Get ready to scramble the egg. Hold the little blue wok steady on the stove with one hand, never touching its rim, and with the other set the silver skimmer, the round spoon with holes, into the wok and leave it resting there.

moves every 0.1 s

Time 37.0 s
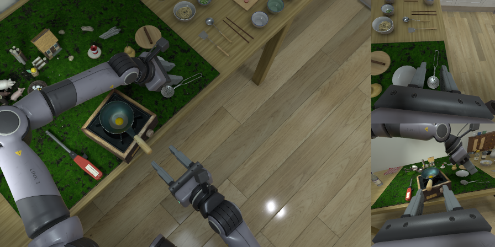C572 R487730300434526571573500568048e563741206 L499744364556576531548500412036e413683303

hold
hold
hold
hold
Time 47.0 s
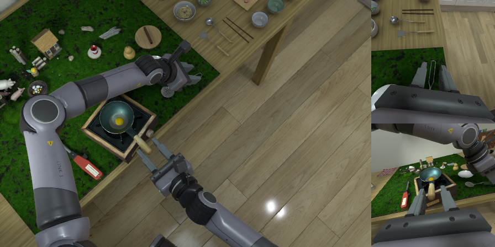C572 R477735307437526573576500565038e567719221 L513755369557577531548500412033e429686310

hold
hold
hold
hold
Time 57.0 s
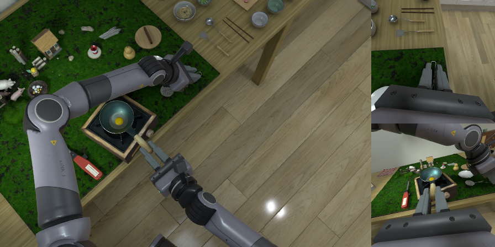C572 R477735307437526573576500566016e567720221 L514757369556577531549500413013e430686310

L495464497
L491457494501499499500
L487454491502498497500
L480457488503496495500
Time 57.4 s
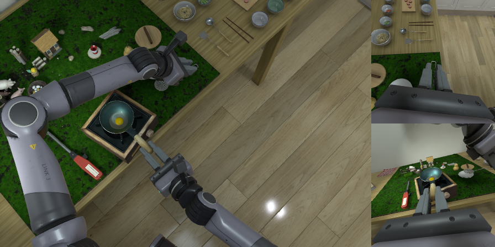C572 R477735307437526573576500566016e567720221 L510738366557575534550501414013e421680306

L474462485504494494500
L468470482505492492500
L464475480507490490500
L462479479508490490500
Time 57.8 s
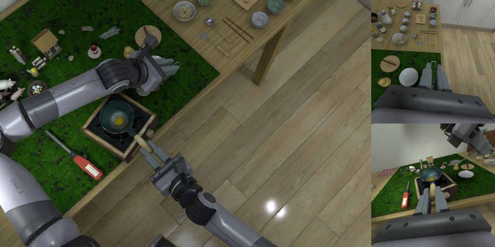C572 R477735307437526573576500566016e567720221 L495723359560565547561501420013e401685294

L463483478507490490500
L467492479506492492500e470528458
L471501480504494494500e478528461
L479510484502497497500
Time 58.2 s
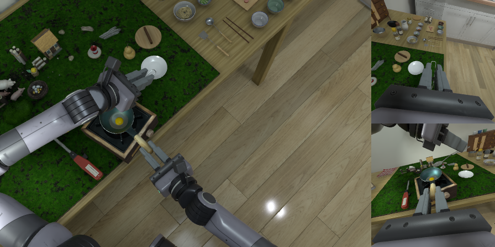C572 R477735307437526573576500565016e567720220 L480719350561552560570500429013e387697276

L485516486
L491515490
L494510494
L497505497
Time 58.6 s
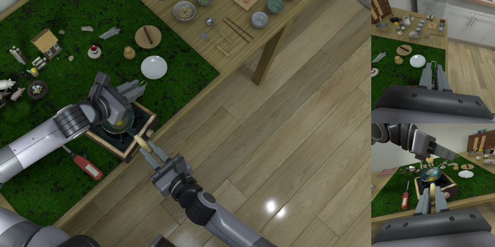C572 R477735307437526573576500565016e567720220 L475725346560552561571500429013e384700268

hold
L500501500
hold
L500500500
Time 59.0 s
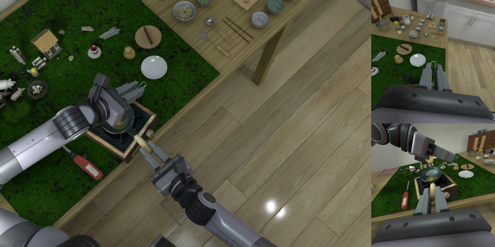C572 R477735307437526573576500565016e567720220 L474725346560552561571500429013e383700268

hold
hold
hold
hold
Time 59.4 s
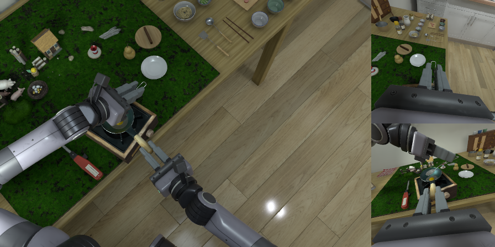C572 R477735307437526573576500565016e567720220 L474725345560552561571500429013e383700268

hold
hold
hold
hold
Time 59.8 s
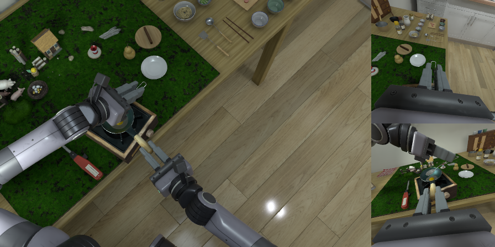C572 R477735307437526573576500565016e567720220 L474725345560552561571500429013e383700268

hold
hold
hold
hold
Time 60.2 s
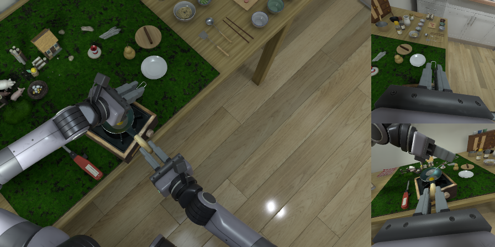C572 R477735307437526573576500565016e567720220 L474725345560552561571500429013e383700268

hold
hold
hold
hold
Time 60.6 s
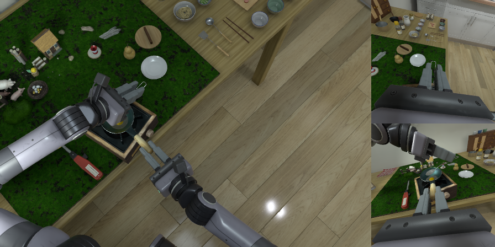C572 R477735307437526573576500565016e567720220 L474725345560552561571500429013e383700268

hold
hold
hold
hold
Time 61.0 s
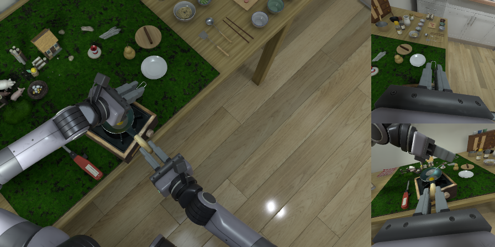C572 R477735307437526573576500565016e567720220 L474725345560552561571500429013e383700268

hold
hold
hold
L499504499
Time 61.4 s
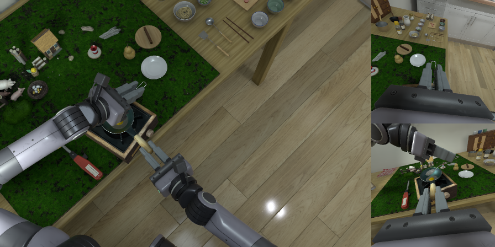C572 R477735307437526573576500565016e567720220 L474725345560552561571500429013e383700268

L498508498
L498509498
L499509498
L499508498
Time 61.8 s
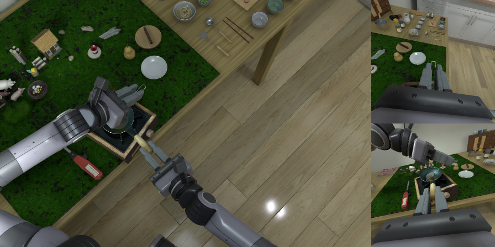C572 R477735307437526573576500565016e567720220 L474729345560552561571500429013e383701267

L499507499500500500515
L499504499
hold
L500500500
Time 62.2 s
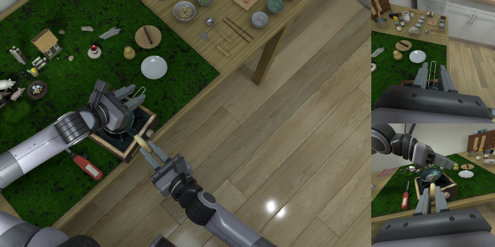C572 R477735307437526573576500565016e567720220 L473731344560552561571500429028e383701266

hold
hold
hold
hold
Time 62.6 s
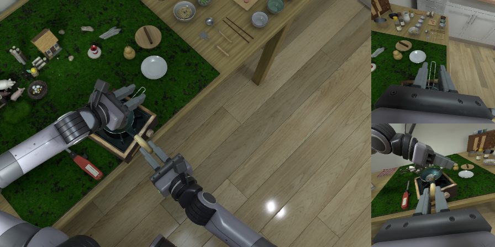C572 R477735307437526573576500565016e567720220 L473731344560552561571500429028e383701266

hold
hold
hold
hold
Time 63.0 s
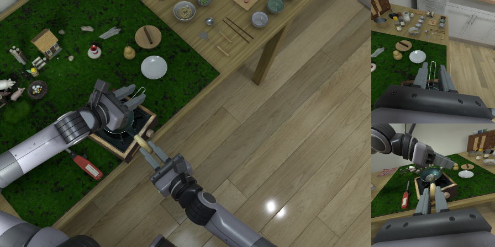C572 R477735307437526573576500565016e567720220 L473731344560552561571500429028e383701266

hold
hold
hold
hold
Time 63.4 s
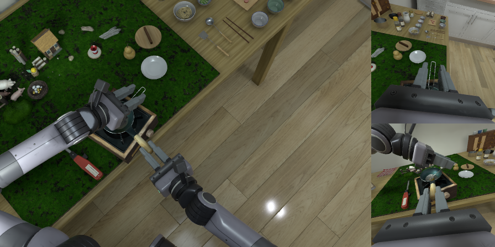C572 R477735307437526573576500565016e567720220 L473731344560552561571500429028e383701266

hold
hold
hold
hold
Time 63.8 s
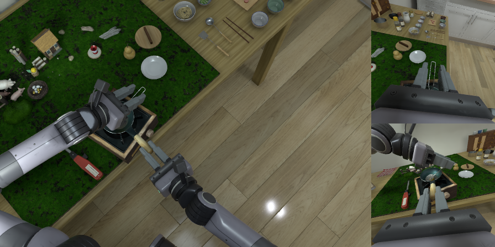C572 R477735307437526573576500565016e567720220 L473731344560552561571500429028e383701266

hold
hold
hold
hold
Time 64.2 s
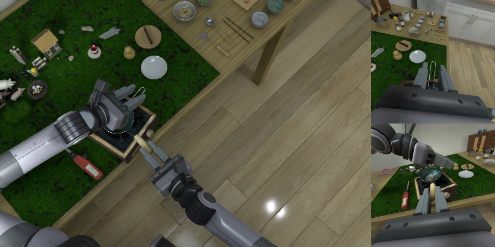C572 R477735307437526573576500565016e567720220 L473731344560552561571500429028e383701266

hold
hold
hold
hold
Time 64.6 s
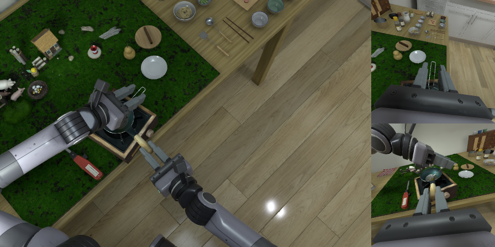C572 R477735307437526573576500565016e567720220 L473731344560552561571500429028e383701266

hold
hold
hold
hold
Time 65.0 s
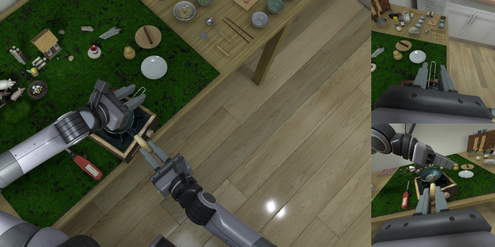C572 R477735307437526573576500565016e567720220 L473731344560552561571500429028e383701266

hold
hold
hold
hold
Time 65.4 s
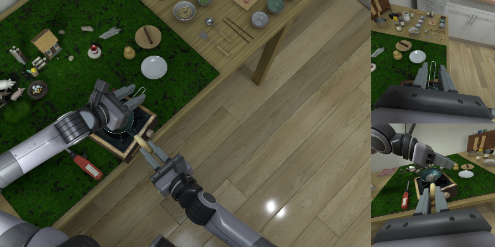C572 R477735307437526573576500566016e567720220 L473731344560552561571500429028e383701266

hold
hold
hold
hold
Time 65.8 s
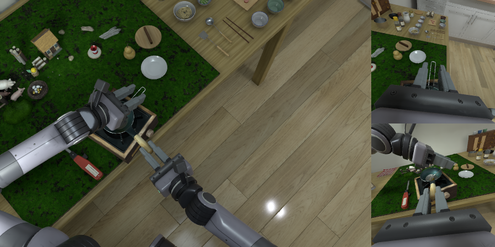C572 R477735307437526573576500566016e567720220 L473731344560552561571500429028e383701266

hold
hold
hold
hold
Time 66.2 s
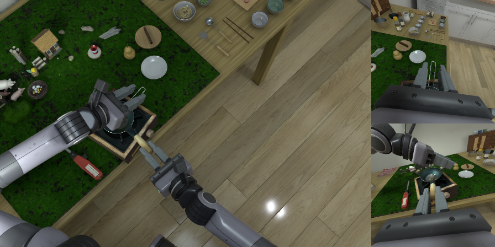C572 R477735307437526573576500566016e567720220 L473731344560552561571500429028e383701266

hold
hold
hold
hold
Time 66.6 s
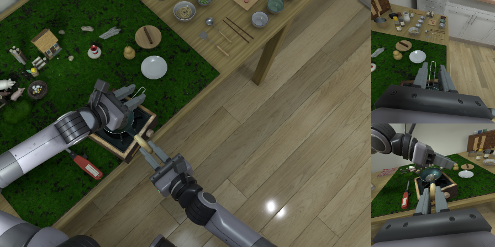C572 R477735307437526573576500566016e567720220 L473731344560552561571500429028e383701266

hold
hold
hold
hold
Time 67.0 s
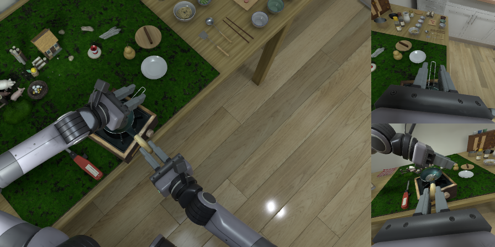C572 R477735307437526573576500566016e567720220 L473731344560552561571500429028e383701266

hold
hold
hold
hold
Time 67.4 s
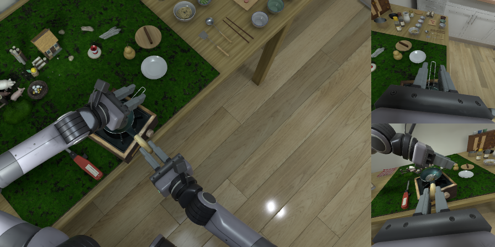C572 R477735307437526573576500566016e567720220 L473731344560552561571500429028e383701266

hold
hold
hold
hold
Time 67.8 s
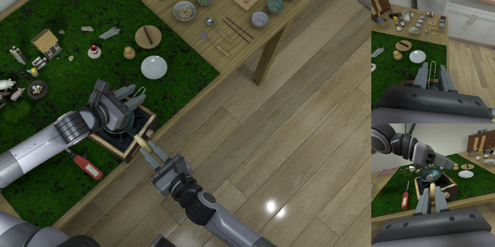C572 R477735307437526573576500566016e567720220 L473731344560552561571500429028e383701266

hold
hold
hold
hold
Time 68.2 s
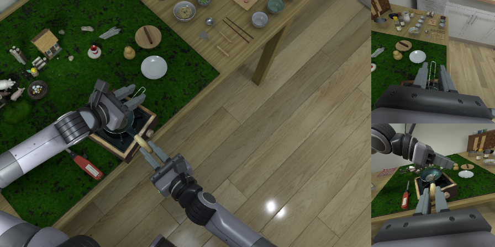C572 R477735307437526573576500566016e567720220 L473731344560552561571500429028e383701266

hold
L500491500
R500500500500500500531 L500480500499499500503
L500472499498497499500
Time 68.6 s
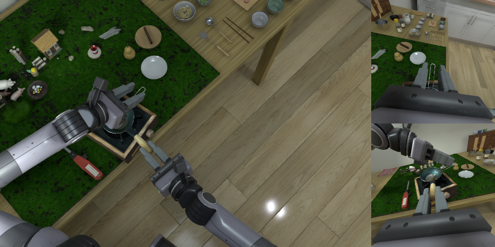C572 R477735307437526573576500566016e567720220 L473726344560552561571500430028e383700266

L501469498495494499507e502501506
L501478496492490499500
L502490494490487499512
L502496493489485499500
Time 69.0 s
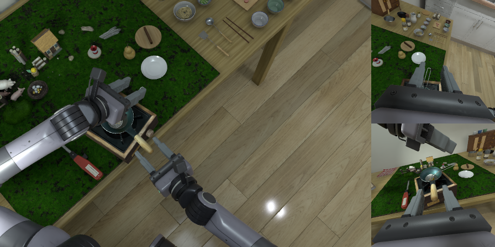C572 R477735307437526573576500566047e567720220 L474717342553558562580491440040e384700270

L502497493488485499505
L502497492488485499500
R501500499 L501497492488486499505
R505498494 L501496492488485498500
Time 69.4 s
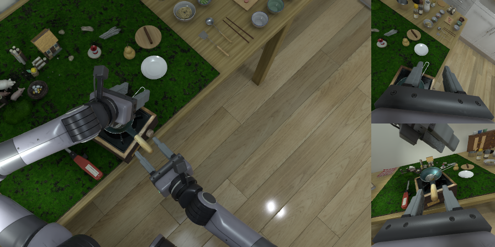C572 R477735307437526573576500566047e567720220 L474716339540569561591481462050e387695277

R511496488500500500503 L502497492488485498505
R518493480e522510486 L503498491489486499500
R523490474500500500516e528509482 L502499491489486499505
R527487470e533503480 L502500490488485499500
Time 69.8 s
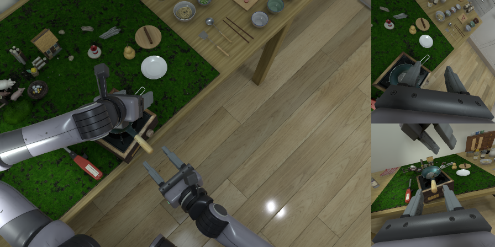C572 R484732299437526573576500565063e576723215 L475715335528578555596475487060e392690284

R529484467500500500511e535499479 L502501490488485499505
R527485468e533497479 L502503490488485499500
R525486471500500500508e530494480 L503505490488485499505
R521488476 L503505489489485499500
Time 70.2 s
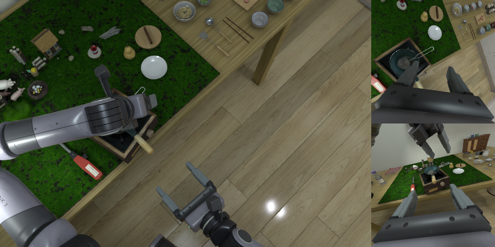C572 R496725285437526573576500565082e591722205 L476716330518587545595473514070e397685290

R517490481500500500503 L503506489489486499505
R511493486 L503505489488486498500
R508496491 L503505489488485498505
R504498496 L503505489488485499500
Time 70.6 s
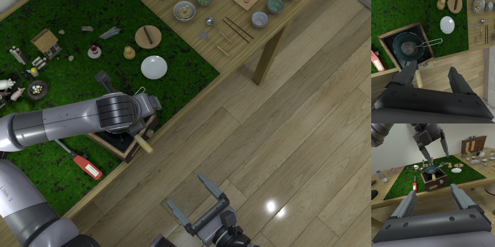C572 R501722278437526573576500565085e597721200 L478719325512594532589475539080e401682294

L503505489488485499506
R500500500 L504505488488486499500
L504505488488486499505
L504505489489486499500
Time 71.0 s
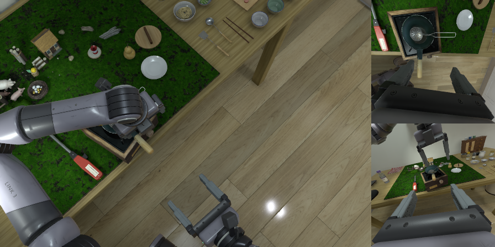C572 R502722278437526573576500565085e597721200 L479721320508598516577484561091e405680297

L503506489489485498500
L502515490489486498500
L501526492489487499500
L499536496491489499500
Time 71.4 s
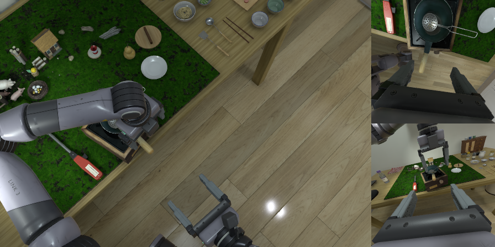C572 R502722278437526573576500565085e597721200 L480726316508600503564493576091e406681298

L498540499494492499500e498504498
L497537500496495499500
L497530501498497500500
L497522500
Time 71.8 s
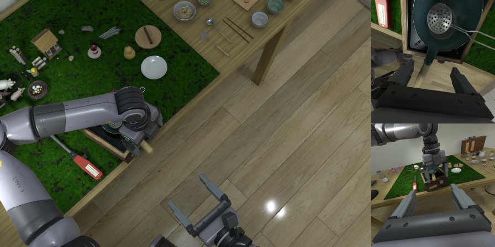C572 R502722278437526573576500565085e597721200 L479744316509599494555500584091e405683298

L499514500
L500507500
hold
hold
